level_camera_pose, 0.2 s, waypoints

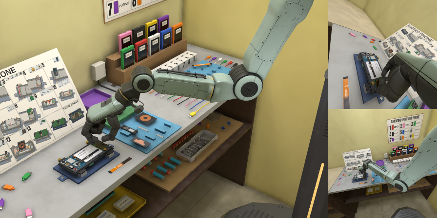R -206 821 1121, -11 99 -5, -99 -11 -11, 0, tips 22 42 129, 25 71 131, 8 52 89, -13 48 80. Camera 874, 1 52 85, 100 -1 0
R449705530489599495401489489000t500500500i500500500m500500500r500500500

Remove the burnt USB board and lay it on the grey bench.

R449705532488599491409485460000t500501500i499499500r500501499
